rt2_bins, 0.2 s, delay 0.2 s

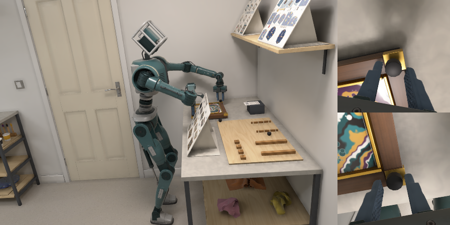R 320 73 66, 0 0 -100, 11 -99 0, 34. L 542 385 64, 0 0 -100, 93 -36 0, 34. Base. Camera 482 -1887 770, -17 93 -33, 98 14 -11

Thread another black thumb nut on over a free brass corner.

0 128 122 164 128 128 128 177 126 88 133 128 127 171 176 128 128 128
